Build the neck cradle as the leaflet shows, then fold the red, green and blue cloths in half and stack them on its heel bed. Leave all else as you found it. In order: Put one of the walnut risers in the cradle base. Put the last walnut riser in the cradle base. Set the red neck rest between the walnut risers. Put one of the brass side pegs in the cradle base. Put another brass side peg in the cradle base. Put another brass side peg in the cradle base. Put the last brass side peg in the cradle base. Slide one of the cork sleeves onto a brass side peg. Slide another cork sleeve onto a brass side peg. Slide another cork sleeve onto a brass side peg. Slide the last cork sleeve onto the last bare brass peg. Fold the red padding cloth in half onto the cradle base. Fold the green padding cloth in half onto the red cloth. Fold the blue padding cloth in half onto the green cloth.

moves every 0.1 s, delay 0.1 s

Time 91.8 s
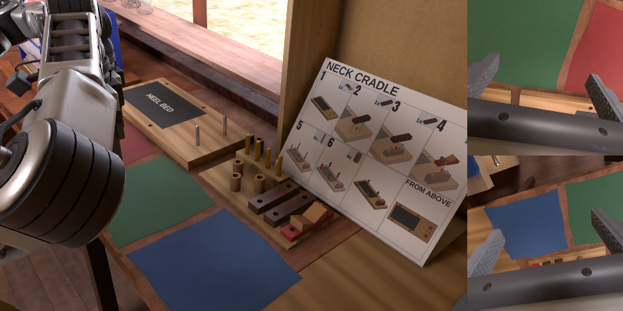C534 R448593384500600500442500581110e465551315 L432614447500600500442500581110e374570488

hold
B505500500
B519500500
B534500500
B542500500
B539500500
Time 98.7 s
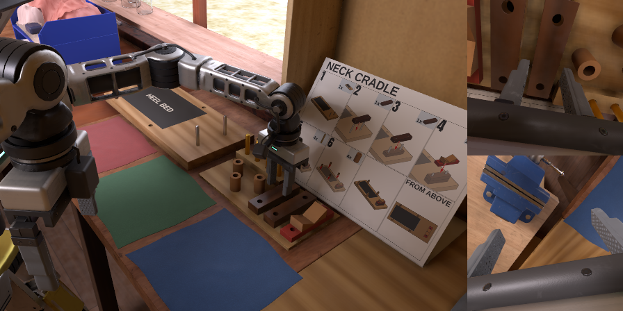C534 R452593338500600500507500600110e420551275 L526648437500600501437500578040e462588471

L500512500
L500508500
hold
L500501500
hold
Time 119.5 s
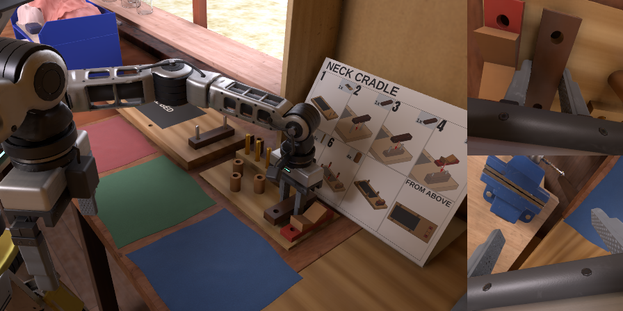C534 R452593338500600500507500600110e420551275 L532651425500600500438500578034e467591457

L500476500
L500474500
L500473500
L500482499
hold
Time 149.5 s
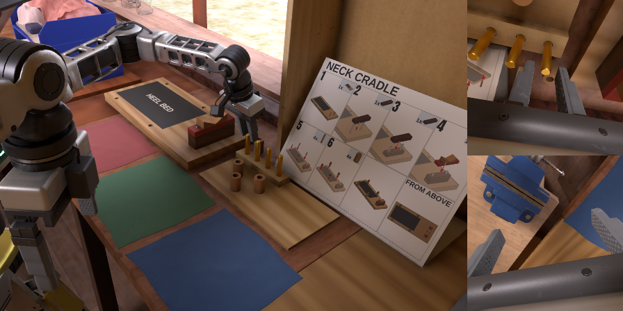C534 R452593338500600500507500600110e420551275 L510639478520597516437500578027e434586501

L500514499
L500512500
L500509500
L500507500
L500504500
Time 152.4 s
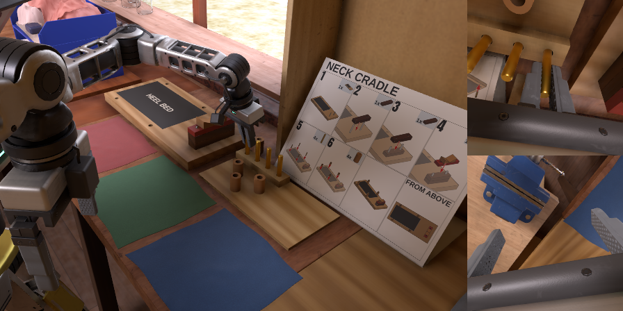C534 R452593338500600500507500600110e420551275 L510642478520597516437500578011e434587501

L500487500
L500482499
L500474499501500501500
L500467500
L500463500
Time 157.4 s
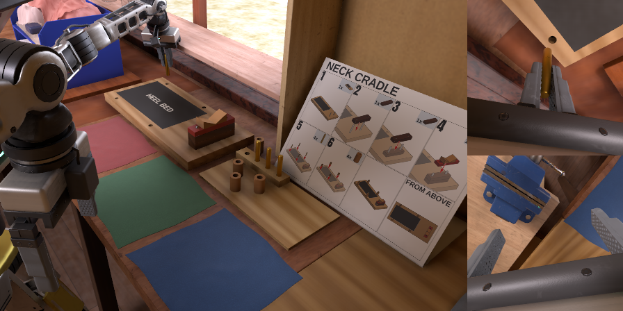C534 R452593338500600500507500600110e420551275 L443632583507596525403501525011e397594512

L493485494500501501500
L488487488500502500500
L483493486500502500500e478514499
L482497486500502500500
L483500485499502500500
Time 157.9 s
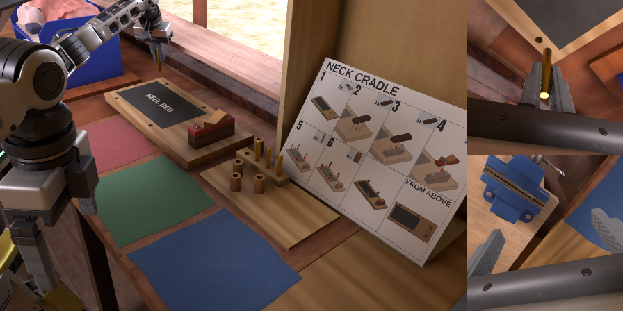C534 R452593338500600500507500600110e420550275 L436627578507596526404500527011e389598512

L482501485499502500500
L482501485499502500500
L483502485500502500500e476505495
L483503485500502500500e473502493
L482503486500502500500e473500492
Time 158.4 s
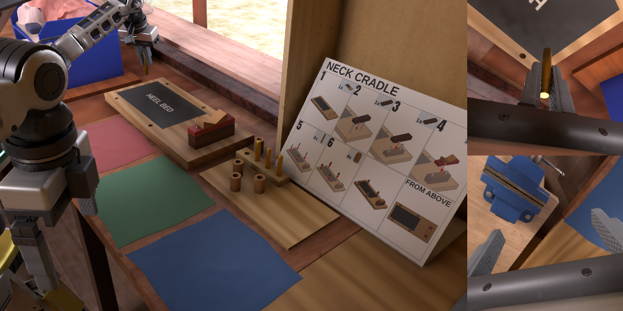C534 R452593338500600500507500600110e420551275 L427627570508596525405499531011e375603509

L482502486499502500500e475497492
L482502485499502500500e475496491
L482502485500502500500e475496490
L482502486500502500500e474495488
L482502486500502500500e477493489
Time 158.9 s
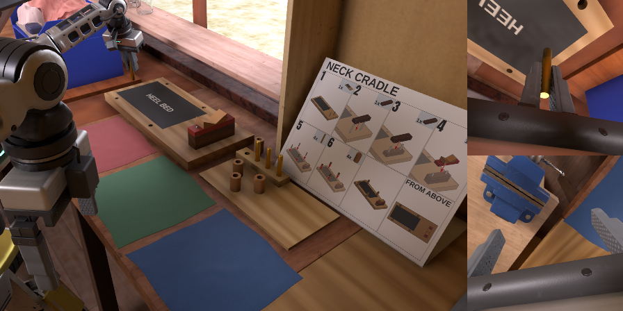C534 R452593338500600500507500600110e420551275 L417629562509596525406499535011e361601504

L482502485500502500500e476492487
L482503485499502500500
L483504486499502500500
L487507489
L491511493500501500500
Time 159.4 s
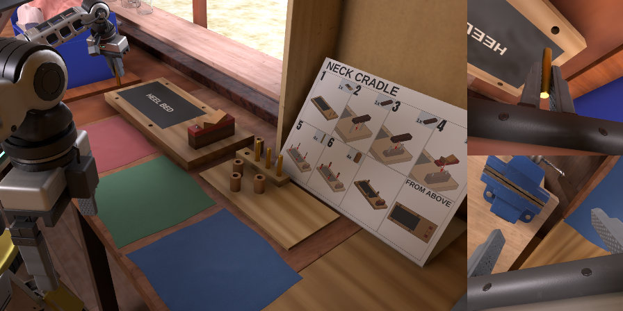C534 R452593338500600500507500600110e420551275 L408630555509597524407500538011e352599498

L496512497
L499510499
L500506500
hold
hold
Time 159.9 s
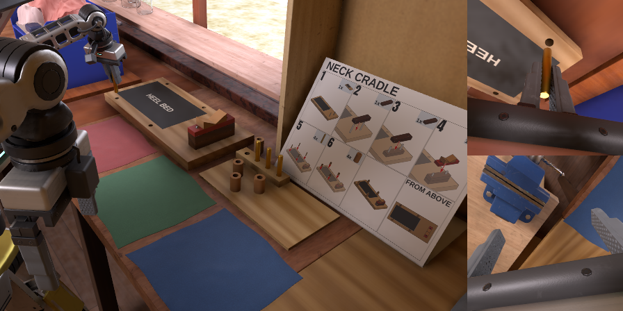C534 R452593338500600500507500600110e420551275 L407635554510597524408500538011e349601495

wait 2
L500501500
L500503500
L500505500
L500506500
L499506499
L499505499
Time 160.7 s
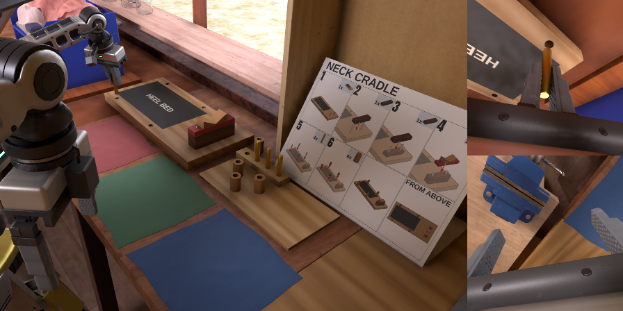C534 R452593338500600500507500600110e420551275 L407637554510597524408500538011e349602495

L500505500e500505499
L500506500
L500506500
L499505500
L500505500
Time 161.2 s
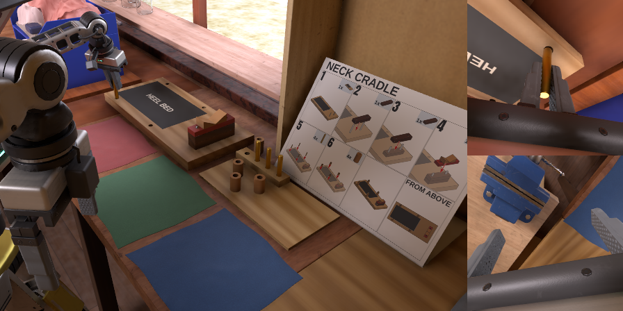C534 R452593338500600500507500600110e420551275 L407640554510597524408500538011e348603495

L500506500
L500506500
L500505500
L500505500
L500506500
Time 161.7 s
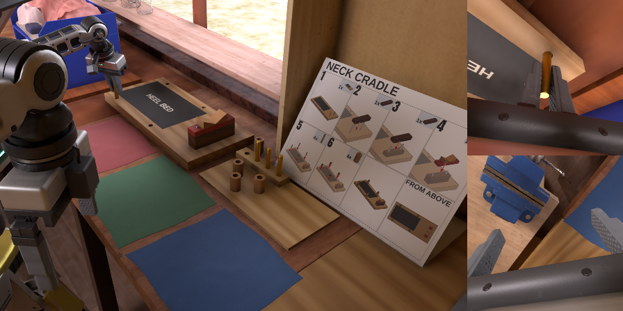C534 R452593338500600500507500600110e420551275 L406643554510597524408500538011e348604494

L500506500
L500505500
L500504500
L500500500
hold
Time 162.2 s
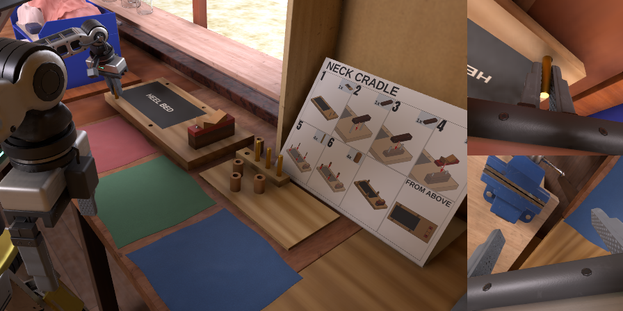C534 R451593338500600500507500600110e420551275 L406645554510596525408500538011e348604494

hold
hold
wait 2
L500500500500500500517
hold
hold
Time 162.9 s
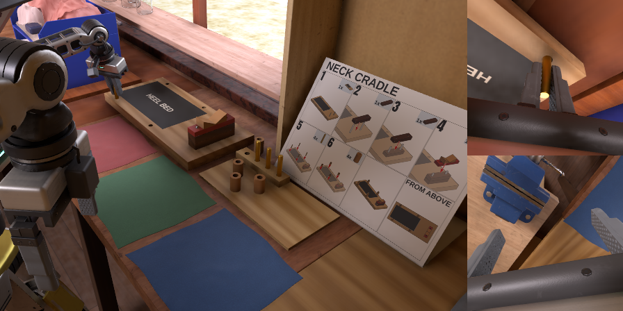C534 R452593338500600500507500600110e420551275 L406645554510597524408500538025e348604494

hold
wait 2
L500493500
L500484500
L501474500
L502468499e503491504
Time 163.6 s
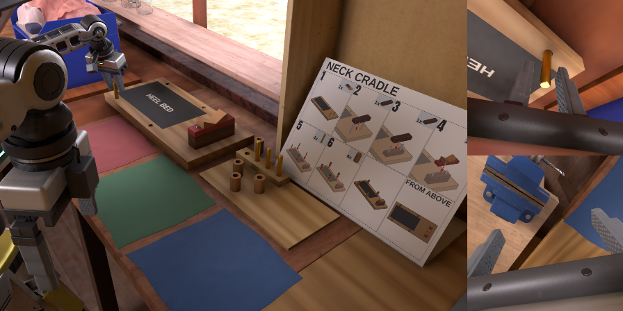C534 R452593338500600500507500600110e420551275 L406641554510597524408500538028e348603494

L510468494501501500500e506493506
L520472487502503499500e508495507
L531482481502505498500
L536492478503505498500
L539498477503505498500
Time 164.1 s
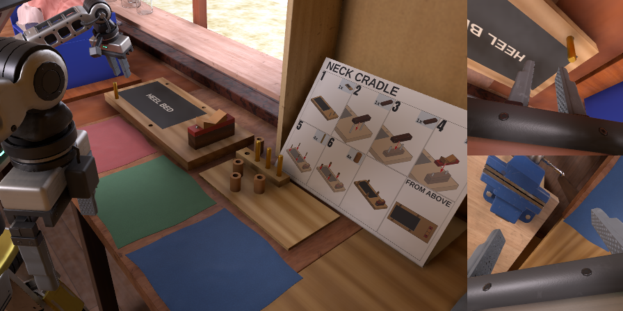C534 R452593338500600500507500600110e420550275 L418627547513595527410500544028e352599498

L539498476503506498500e515502510
L539497476503506498500
L539497476503506497500
L539498476503506497500
L539498476503506498500e522498512
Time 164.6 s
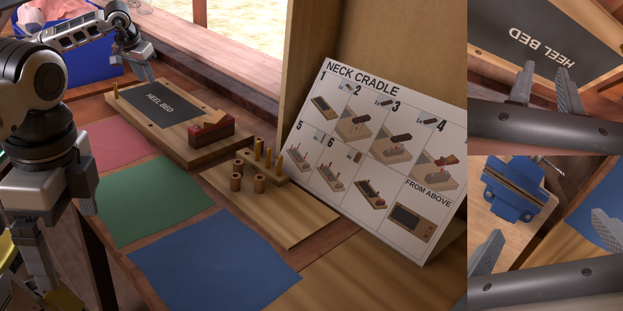C534 R452593338500600500507500600110e420551275 L437626535520593531415501552028e359598503

L539498476503506498500e525498512
L539497476503506498500e528495512
L539497476503505498500e531495512
L539497475503505497500
L539497476503506497500
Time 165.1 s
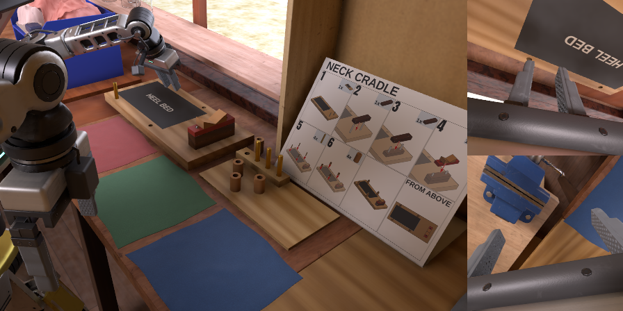C534 R451593338500600500507500600110e420551275 L458624522526590534420500561028e373596509

L539497476503506498500
L539497476503506498500
L538498475503506497500
L537499474503505497500
L536500472502504498500
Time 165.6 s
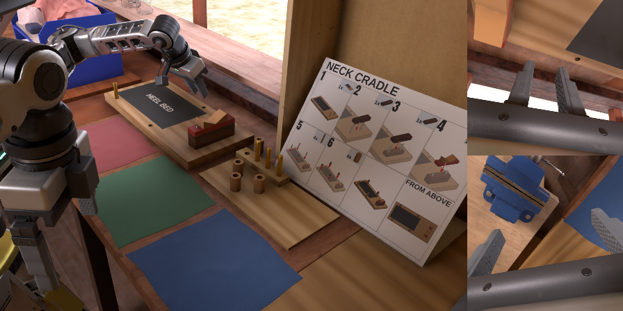C534 R452593338500600500507500600110e420551275 L479623508534587536427500569028e392593512

L534502470502504498500e539494497
L533502469502504498500e538495494
L533503468501503498500e538496492
L533504468501503498500e538496489
L533503469502503498500
